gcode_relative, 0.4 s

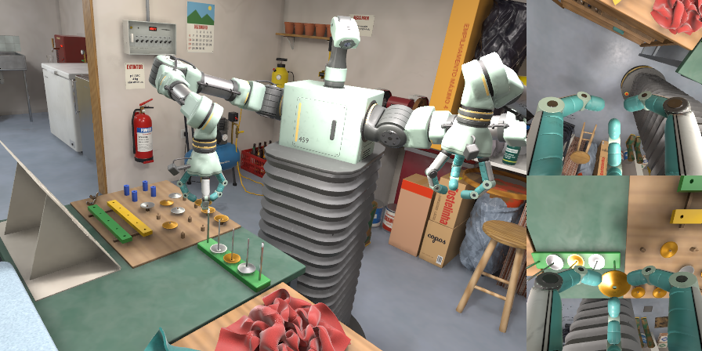R 472 -137 966, 0 0 -100, -69 -73 0, 39, tips 0 -27 132, 24 14 132, -24 14 132. L 324 421 1118, 0 0 -100, 64 -77 0, 31, tips 0 23 132, 20 -12 133, -20 -12 133. Base. Camera 1163 463 1410, -80 -49 -36, -54 84 8

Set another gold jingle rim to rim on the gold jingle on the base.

T1 G91 G1 X3.8 Y73.5 Z-3.9 A0.0 B0.0 C0.0 S24.0
T2 G91 G1 X0.3 Y0.5 Z-0.3 A0.0 B0.0 C0.0 S30.8
